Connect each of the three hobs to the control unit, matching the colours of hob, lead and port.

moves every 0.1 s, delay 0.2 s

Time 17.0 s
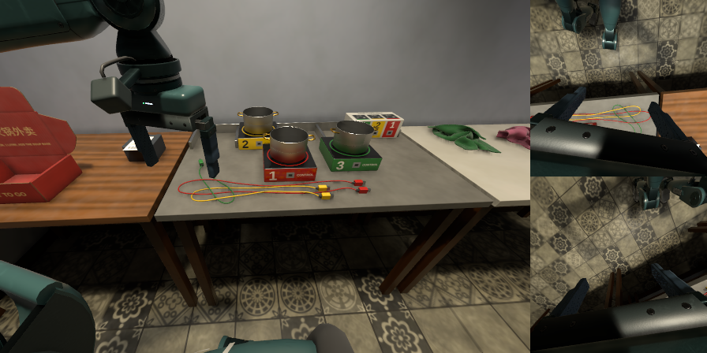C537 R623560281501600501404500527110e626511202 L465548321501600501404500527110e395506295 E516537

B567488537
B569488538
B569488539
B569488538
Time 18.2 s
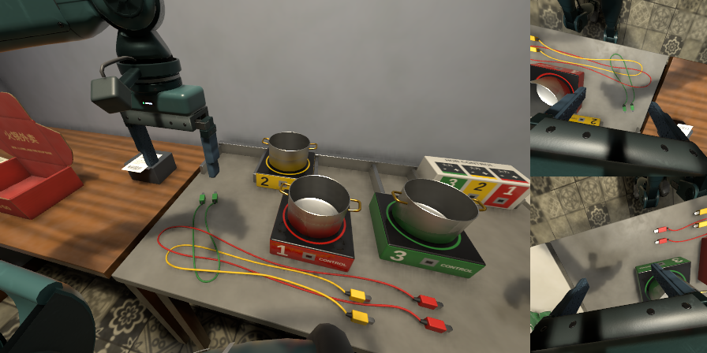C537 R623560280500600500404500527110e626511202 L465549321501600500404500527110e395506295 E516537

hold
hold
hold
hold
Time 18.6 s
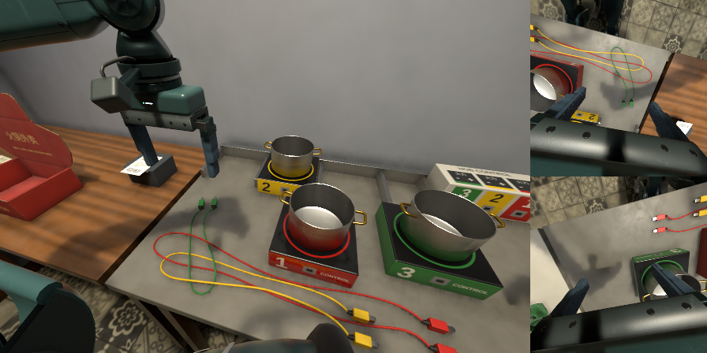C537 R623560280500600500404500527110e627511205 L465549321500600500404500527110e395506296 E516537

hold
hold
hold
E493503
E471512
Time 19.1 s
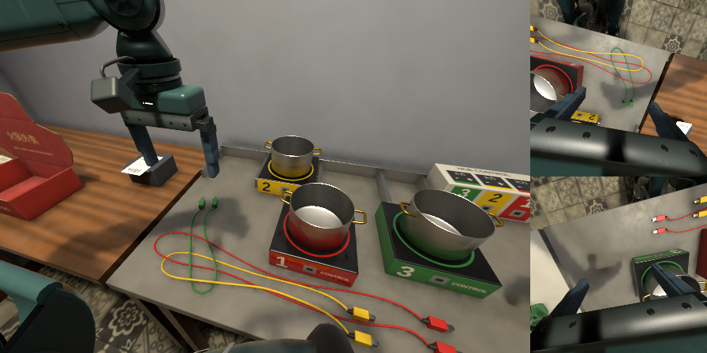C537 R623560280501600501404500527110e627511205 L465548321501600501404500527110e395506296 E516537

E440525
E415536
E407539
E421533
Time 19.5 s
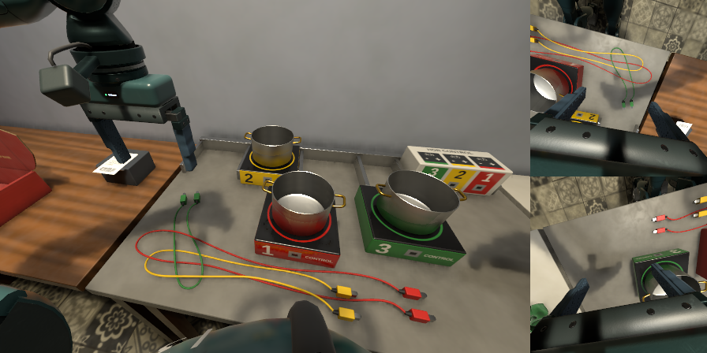C541 R614559298500600501401500513110e629510224 L452547316500600501401500513110e387505281 E507541

E450521
hold
hold
hold
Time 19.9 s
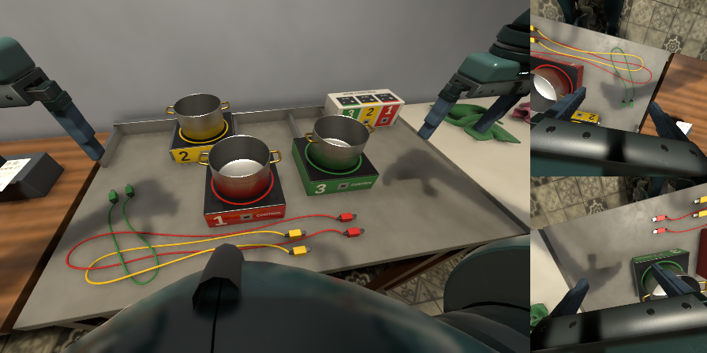C548 R588556331500600501402500482110e625507265 L428545298500600501402500482110e377502245 E490548

hold
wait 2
L506504509500500499460
L514510519499500497460
L523516530499500495460
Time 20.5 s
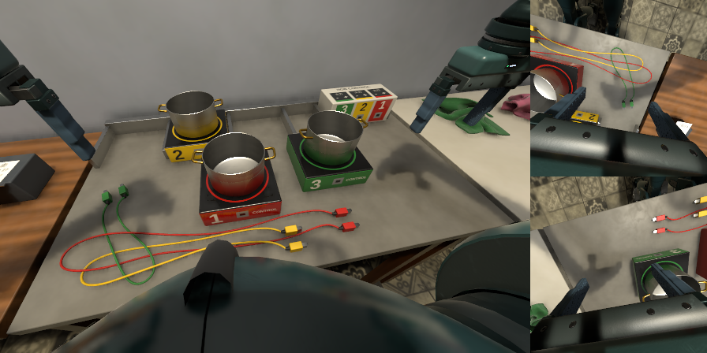C549 R586556333500600501402500480110e624507268 L427545297500600501402500480110e377502243 E489549

L529519539499500494460
L534522545498500492460e522498543
L536523547498499490460e524503544
L536523547498499489467e524510543
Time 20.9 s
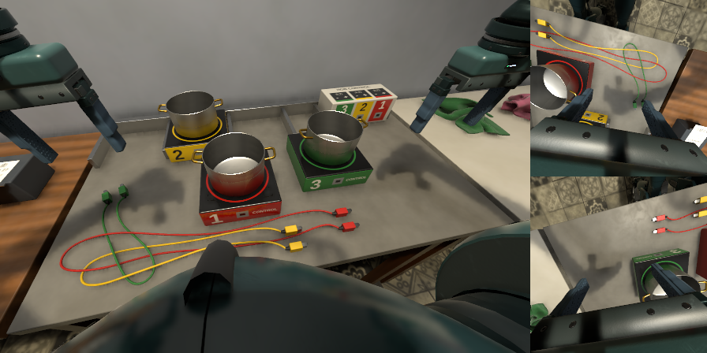C549 R586556333500600501402500480110e624507268 L435550309506600499402506480083e382501255 E489549

L537523548498499489500e526515543
L537523549498499489500e529519542
L537523548498500488500e531522540
L537523548498500488500
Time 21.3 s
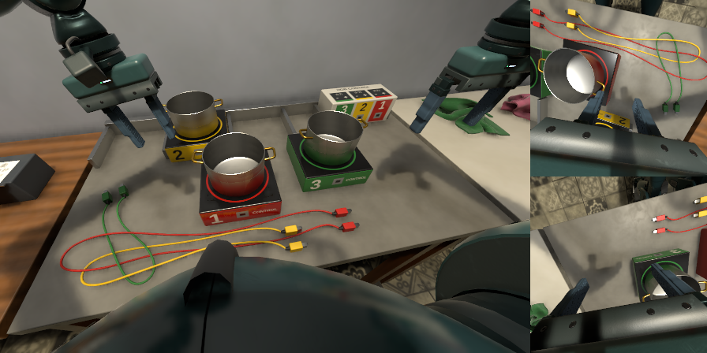C549 R586556333500600501402501480110e624507268 L451560329521598495404519479047e393504274 E489549

L537524549498499489500
L536526548498499490500
L534527545499499491500
L528529536499499493500
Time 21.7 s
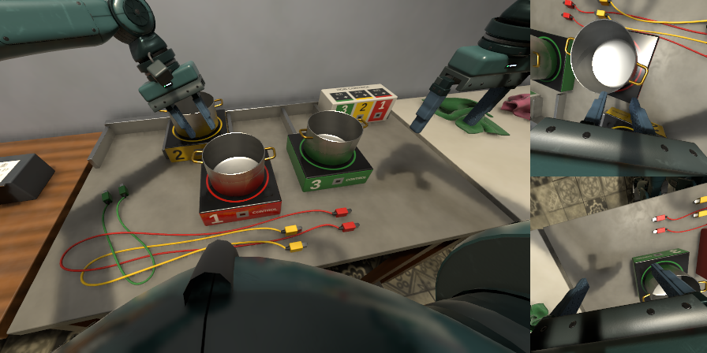C549 R586556333500600501402501480110e624507268 L466570350536593491409533477041e408515291 E489549

L520530527500500495500
L510526515
L504520506
L500510502
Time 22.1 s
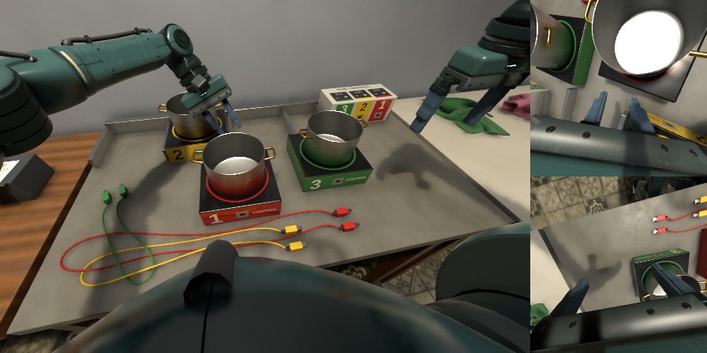C549 R586556333500600501402500480110e624507268 L478582365546588489413542476041e427530301 E489549

hold
L500500500500499500500
L500500500
hold
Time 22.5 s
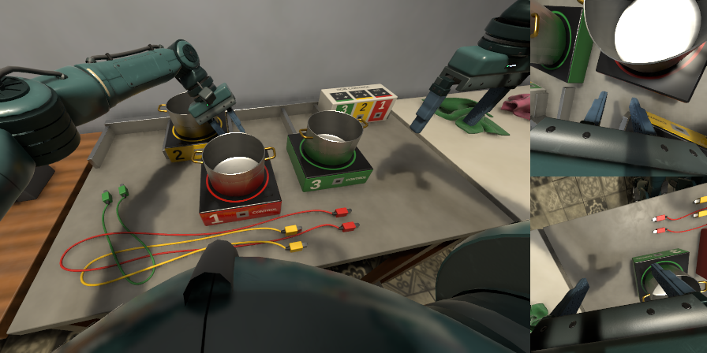C549 R586556333500600501402500480110e624507268 L478587367546588490413543476041e429534302 E489549

L500501500
L502509500
L504519501e507508502
L508526500e508511502
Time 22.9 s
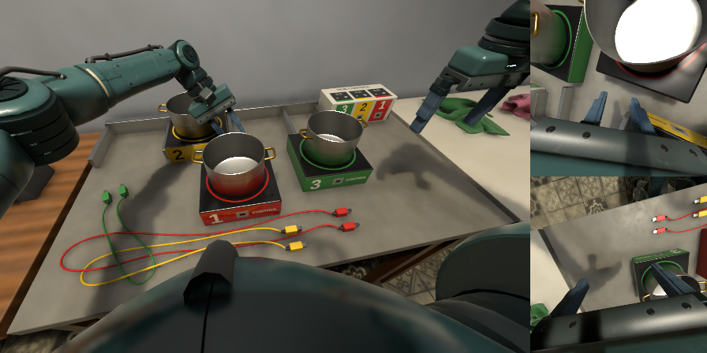C549 R586556333500600501402500480110e624507268 L478588367546588490413543476041e429534302 E489549

L510527497e505510502
L510521491e496506499
L508512486
L505505483
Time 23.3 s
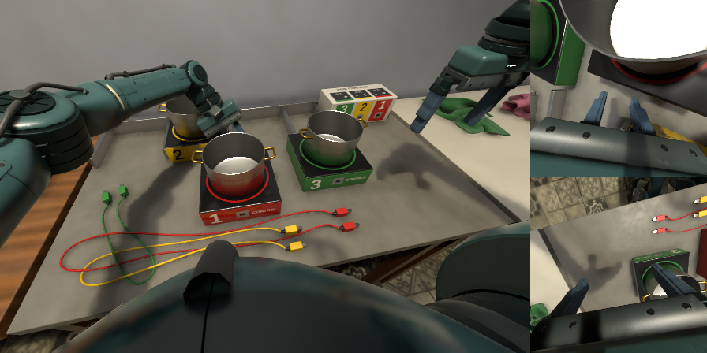C549 R586556333500600501402500480110e624507268 L482598366546588490413543476041e431538302 E489549

L503502483
L506501478
L508500474
L508501472
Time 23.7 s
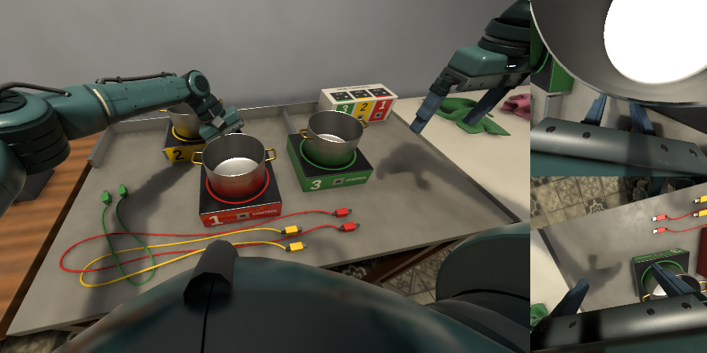C549 R586556332500600500402500480110e625507267 L483600362546589493413543476040e425537300 E489549

L507501474
L506501479
hold
L505501488
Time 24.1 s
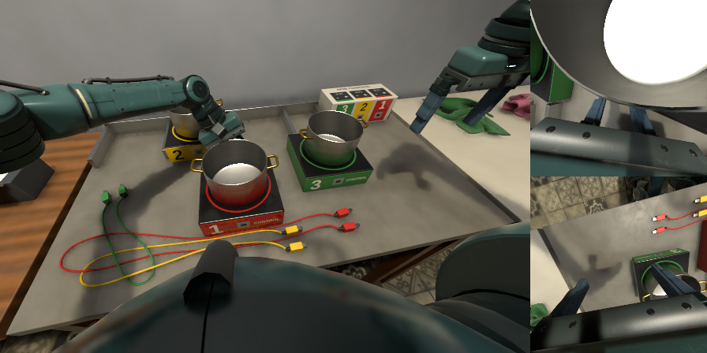C549 R586556332500600501402500480110e624507267 L484600356546589494413543477040e419534299 E489549

hold
hold
hold
hold
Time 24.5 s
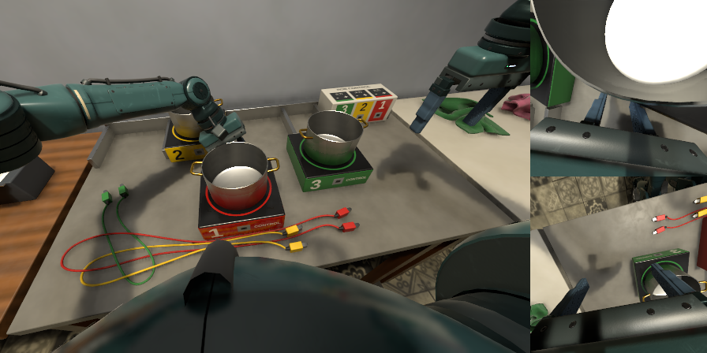C549 R586556332500600501402500480110e624507267 L485600354546589493413543476040e418534299 E489549

R500499500501500500500
R500499502502500501500
R499499504504500502500
R498499507507501503500
R497498510509501504500
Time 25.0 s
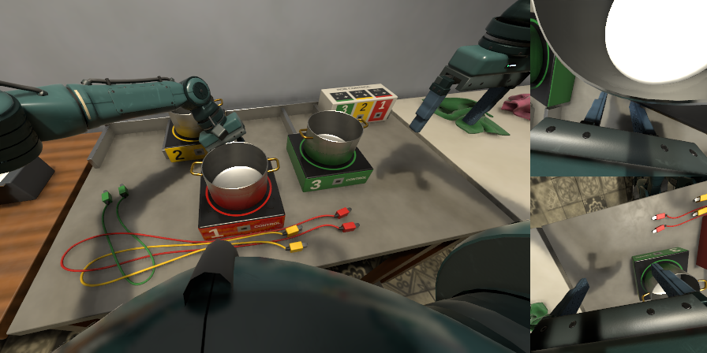C549 R586556333499600503402500480110e625507267 L485600354546589493413543476040e418534299 E489549

R496495513511501505500e505508494
R495494515513500506500e504508494
R493491518515500507500
R490489521517500508500
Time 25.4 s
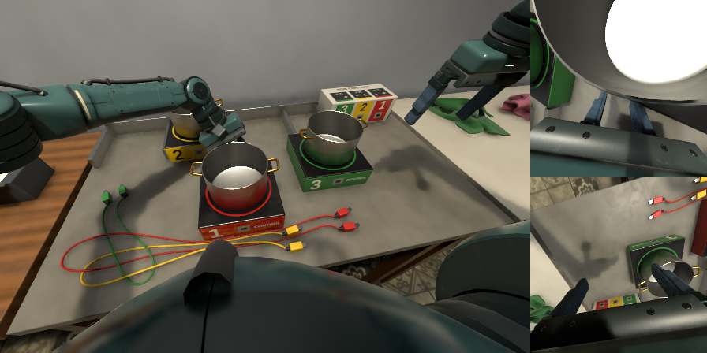C549 R585555338493598517402496481110e627511265 L485600354546589492413543476040e418534299 E489549

R488485523520500509500e507521496
R485480524522499510500e506522497
R481475525523498511500e506525499
R477471526525497513500e504527503
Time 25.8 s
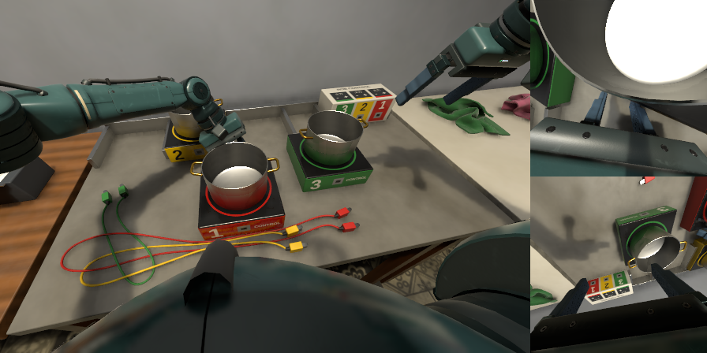C549 R580549348482589542403490479110e629518263 L485600354546589492413543476040e418534299 E489549

R473466526527497514500e503529506
R469461525528496515500e501530511
R464458524530494515500e498531514
R461457521531492515500e497528518
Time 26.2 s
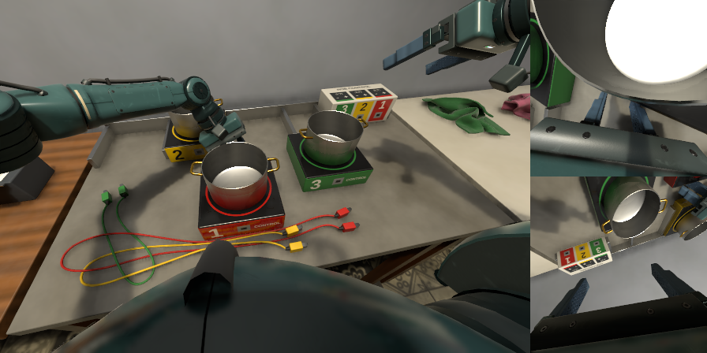C549 R570536359465563569407481469110e631529264 L485600354546589493413543476040e418534299 E489549

R459457517532491513500e495524519
R459457510533490511500e493518519
R458457502534489508500e492515520
R457457493536487505500e491510520
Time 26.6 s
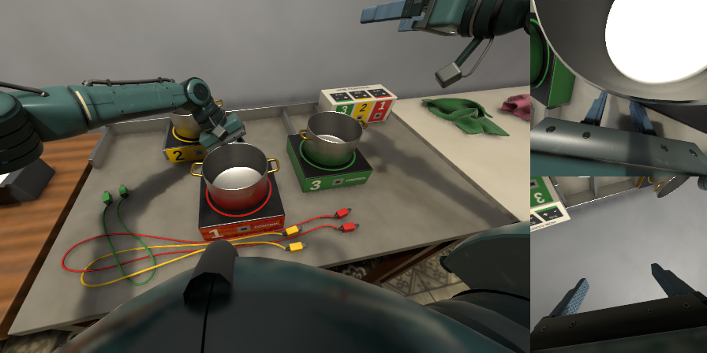C549 R554519367447518583416482449110e630541271 L485601354546589492413543476040e418534299 E489549

R455458482538485502500e491509520
R454462470539484500500e490506520
R453469459539483497500
R452477450540481493500
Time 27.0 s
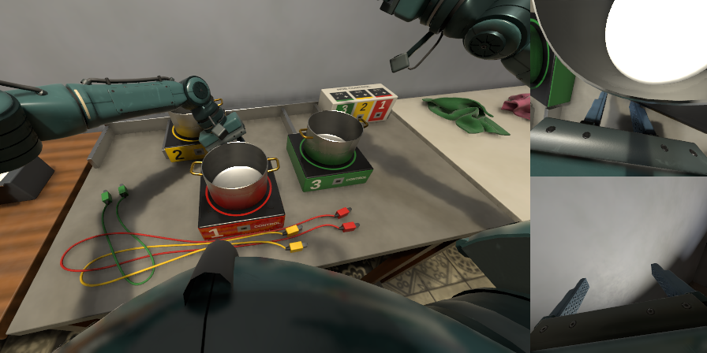C549 R535500363431474568428510431110e626545280 L485600354546589493413543476040e418534299 E489549

R454487446540481491500
R458499444538482489500e489497518
R463511445537483486500e488495517
R467522448537483483500e489494516
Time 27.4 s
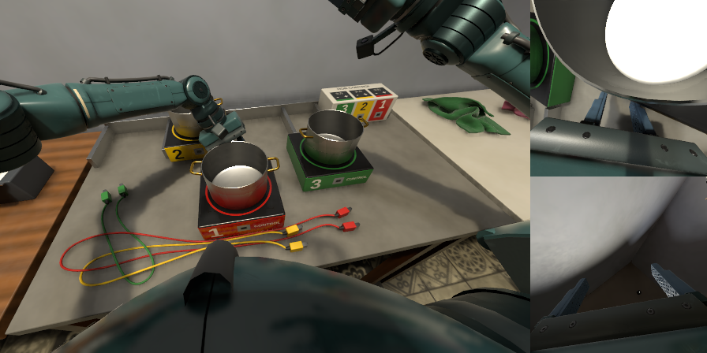C549 R515492342414455525451557434110e621546289 L485600354546589492413543476040e418534299 E489549

R473530456536485482500
R479537464535487481500
R485540474533490481500
R490543482531491480500
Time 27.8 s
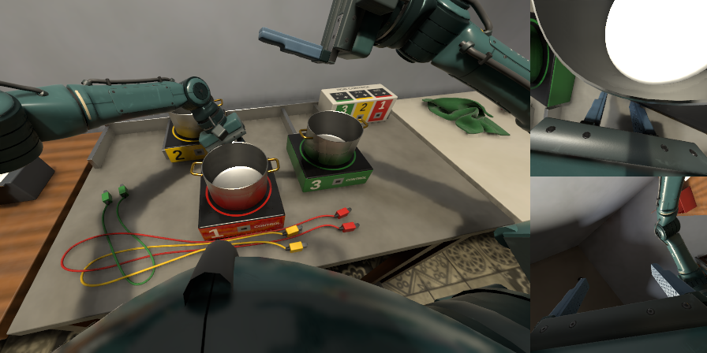C549 R502503322404476484482593466110e616544296 L485600354546589492413543476040e418534299 E489549

R495544491529492479500
R499543498527494479500
R503541504526495480500
R506538510524496480500
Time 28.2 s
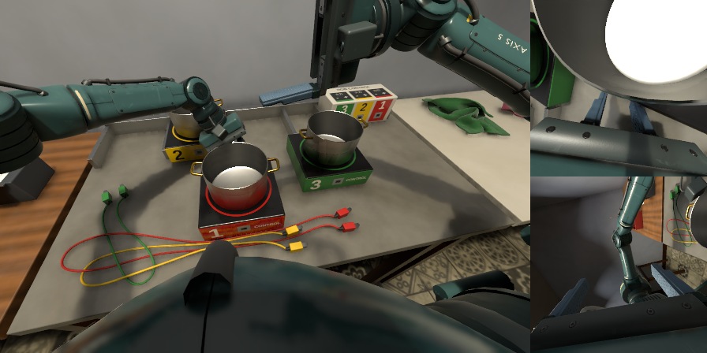C549 R498522316406516469513599510110e613540300 L485600354546589492413543476040e418534299 E489549

R509535514521498481500
R511530516519499482500
R513526517517499483500
R513521517515499484500
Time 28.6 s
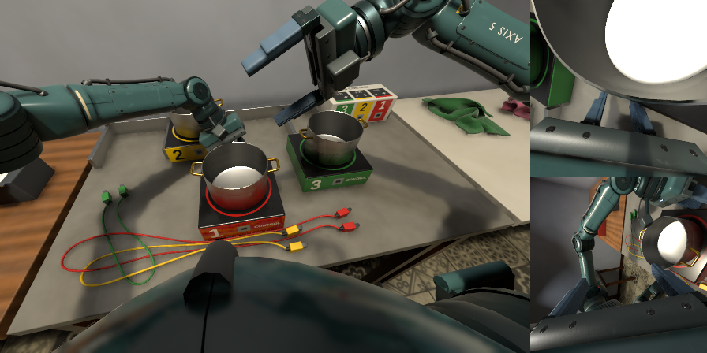C549 R501538321417551476538582542110e611535302 L485600354546589492413543476040e418534299 E489549

R513517517513500486500
R512513515511500488500
R511511513509501489500
R509507511507501492500
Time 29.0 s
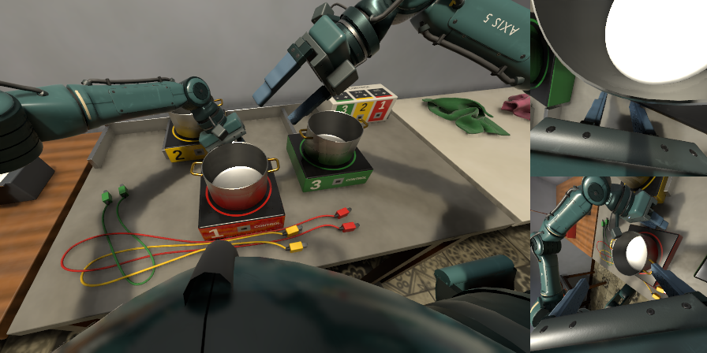C549 R507547328431571489554561558110e609532304 L485600354546589492413543476040e418534299 E489549

R507505508505501494500
R505503504504500496500
R502501501502500498500
hold
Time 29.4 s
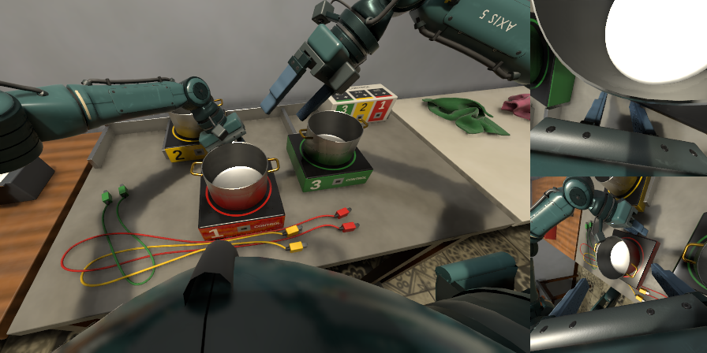C549 R510550333440580496561549562110e608530305 L485600354546589492413543476040e418534299 E489549

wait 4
R500499498
hold
R501499498
R501499499
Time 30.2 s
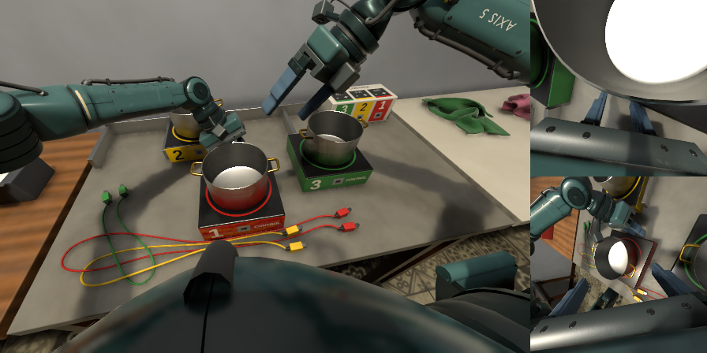C549 R510550333440580497561548563110e608529305 L485600354546589492413543476040e418534299 E489549

hold
R502499499500500500460 L502500495
R510499498500500500460 L497494502
R523500498500500500460 L492487510498501500505
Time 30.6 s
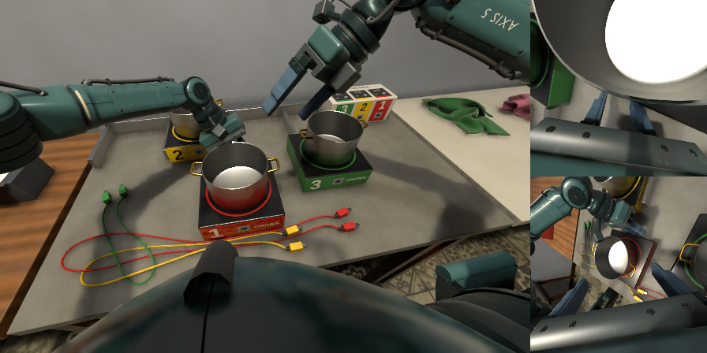C549 R511550333440580497561548563110e608529304 L485600354546589492413543476040e418534299 E489549

R538500498500500500460 L487479516501505500500
R550500497500500500460 L484474515505511500500
R558500496500500500460 L483467511511521500500e501485499
R561500495500500500461 L485462507516530500500e500480498
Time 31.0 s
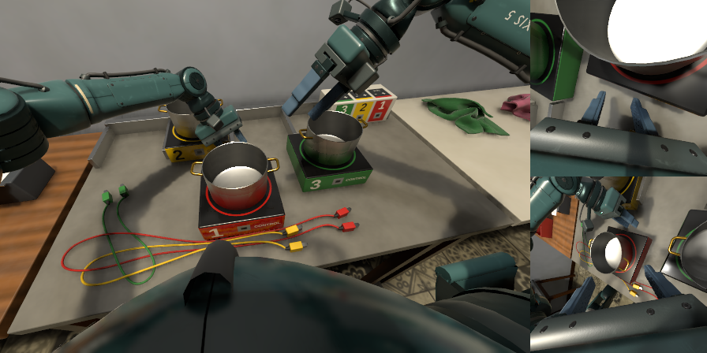C549 R520550332440580497562548563082e614531299 L482596358546588490412543479045e420534299 E489549

R562500496 L491458502518536500500
R560500496 L497460496519539500500
R553501497 L504465489519540500500
R546501497 L510470482518541501500e495482494
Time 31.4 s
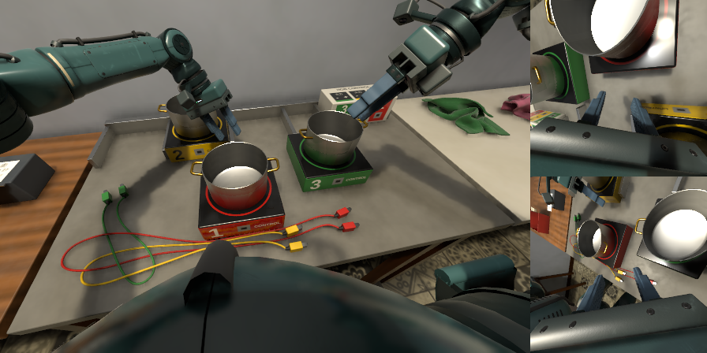C549 R545550330440580498562548563046e626534281 L476580361542590491413543524045e420527299 E489549

R533500498 L514477478517541501500e496484495
R522500499 L515481476517542501500e495487495
R511500500 L516485475516543501500e497490496
L516487474515542501500e498492497
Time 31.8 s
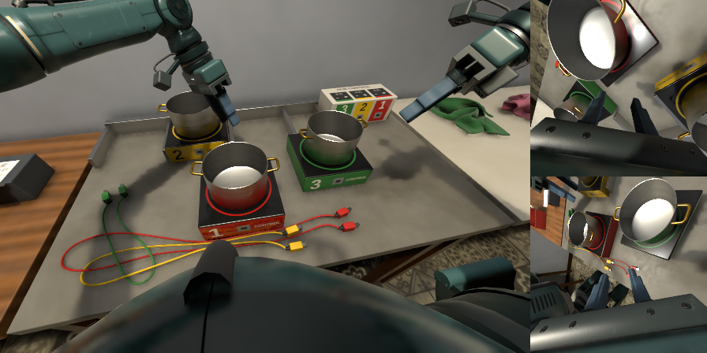C549 R565550329440580498561548562034e630535270 L479567354535593493444527578045e418519297 E489549

L517490474514542501500e499493497
L516491475513542501500e501496499
L517493474513542501500e503496500
L517495474512543501500e504498501
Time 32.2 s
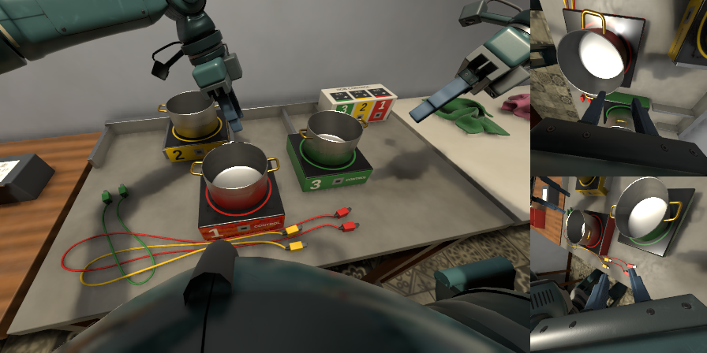C549 R568550329440580497562548562034e631535269 L486561343529596494502506600045e417516295 E489549

L517497474512544502500e507498502
L517498474511543502500e507499502
L517500473510543502500e508501503
L517502473509544502500e510502504
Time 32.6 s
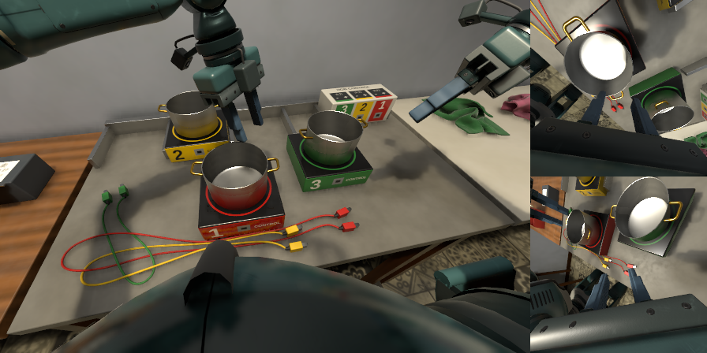C549 R567550329440580497562548562034e630535269 L494559332523597495561490579045e418514295 E489549

L517506474508544502500e511502504
L516510475508543502500e512504505
L516514475507544502500e513508506
L515517475507544503500e515509506
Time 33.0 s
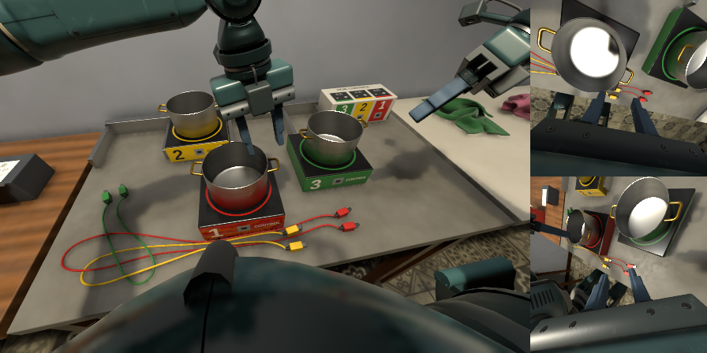C549 R567550329440580497562548562034e630535269 L501560321516599497596485524045e423515297 E489549

L515521476506544503500e516510506
L515525477505544503500e516511506
L514529478504544503500
L513532478504544503500
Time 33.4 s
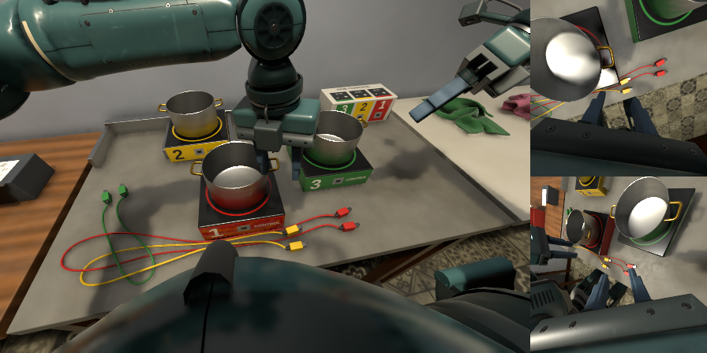C549 R567550329440580497562548562034e630535269 L508567310510600498591491459045e429518299 E489549

L513534479503542503500
L513534479502539503500e522515504
L512530482501530502500
L509524486501520501500
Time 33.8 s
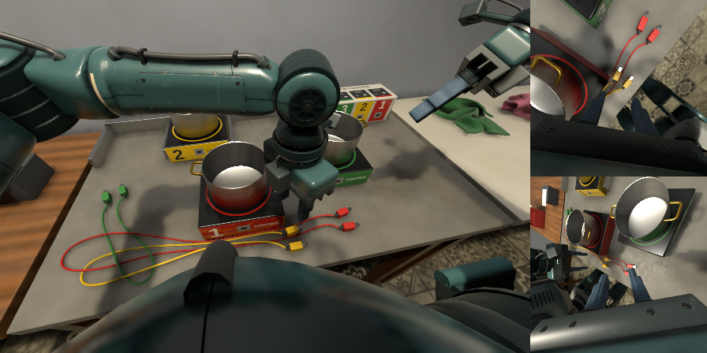C549 R567549329440580497562548562034e630535269 L513580301503600499549498413045e437525302 E489549

L507519489500510501500
L506514492500503500500
L504508495
hold
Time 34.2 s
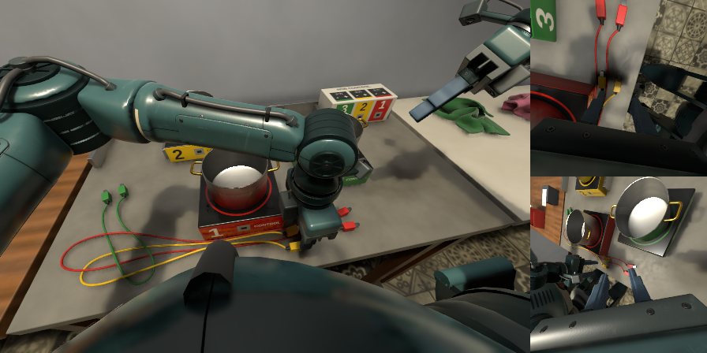C549 R567549329440580497562548562034e630535269 L518591295500600500518500402045e444530303 E489549

hold
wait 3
R500501501
hold
hold
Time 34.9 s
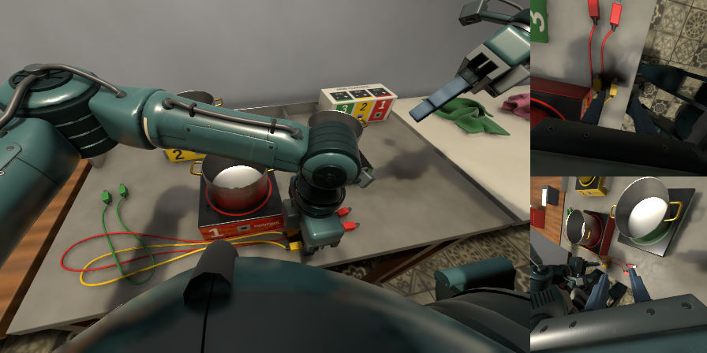C549 R567549329440580497562548562034e630535269 L519593294500600500518500402045e445531303 E489549

hold
L505508503500500500481
L510518506
L513527508
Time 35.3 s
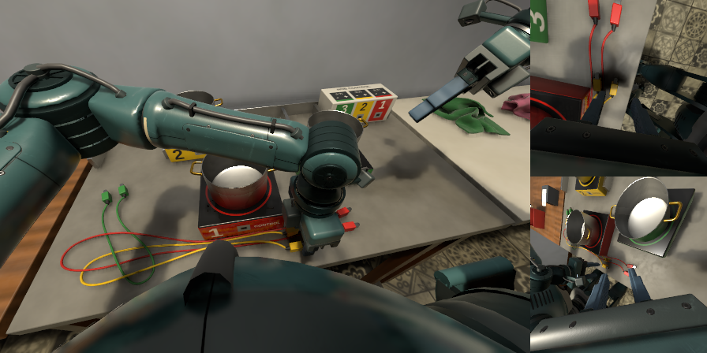C549 R567550329440580497562548562034e630535269 L519593294500600500518500402045e445531303 E489549

L512532508
L508528504
L504520502500499500474
L501510500
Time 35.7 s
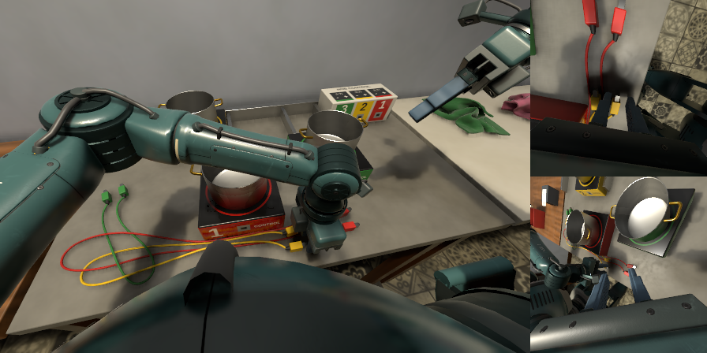C549 R567550329440580497562548562034e630535269 L524605297500600500518500402026e450537303 E489549

L500503500
hold
L500499500
L499490500
